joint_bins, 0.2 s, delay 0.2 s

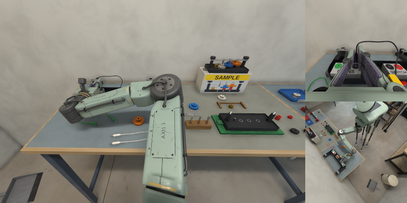R joints 14 108 -102 110 18 -91 -74, 836 298 105, 100 -1 -7, -1 -100 1, 9. Torso joints 549. Base. Head 0 38. Camera 242 0 441, 79 0 -61, 0 -100 0

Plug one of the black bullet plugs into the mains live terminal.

127 125 124 128 125 127 129 11 128 128 128 128 128 128
